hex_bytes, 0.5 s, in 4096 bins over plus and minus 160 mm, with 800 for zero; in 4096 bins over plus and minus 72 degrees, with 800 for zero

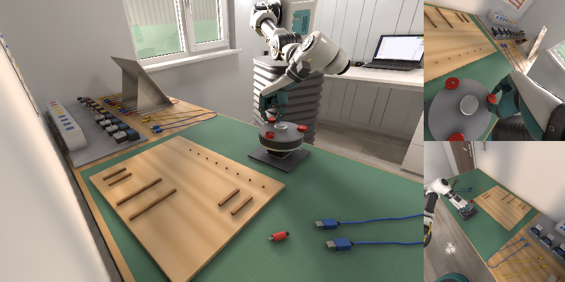R 165 281 636, 0 100 -1, -90 0 44, 10, tips 14 29 124, 15 64 126, 7 45 63, -10 42 56, -22 41 51. Base. Camera 387, -4 48 88, 100 9 0

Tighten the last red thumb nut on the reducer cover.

8027FD7FE7FE7FF59CD4B7E272282C7E58EF8388008008007FD8037FD7F77FA7FF800800800
